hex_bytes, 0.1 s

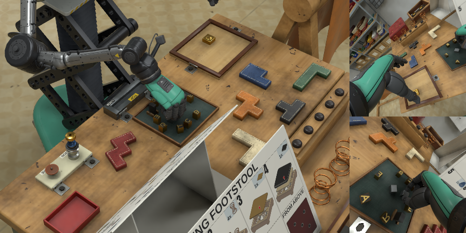R 14 1145 1118, 0 100 1, 87 0 -49, 4, tips 15 33 124, 16 60 125, 6 43 72, -10 40 65, -22 39 58. L 77 935 1390, 0 100 0, -83 0 56, 96, tips 15 12 123, 21 -106 124, 4 -106 125, -13 -107 122, -28 -104 102. Camera 1175, 1 72 70, 100 -2 0

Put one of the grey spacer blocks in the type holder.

7FF8027EA800800800FFF8008008008008008008018027EB8008007EA800800800800800800800800800000800800800800800800800800800800800800800800800
